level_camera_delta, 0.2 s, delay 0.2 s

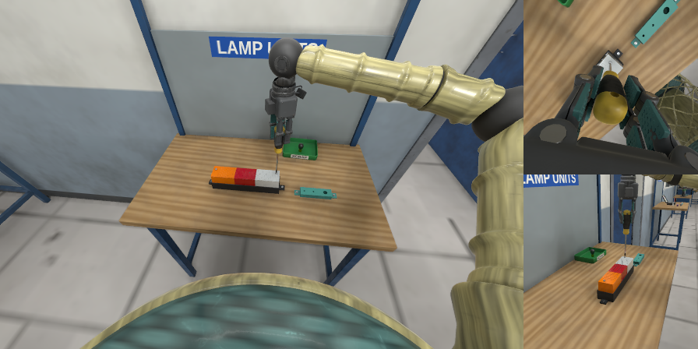R 60 393 540, 0 100 1, 32 1 -95, 32. Camera 656, 0 73 68, 100 0 0

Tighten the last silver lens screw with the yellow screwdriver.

R501500501500404499491
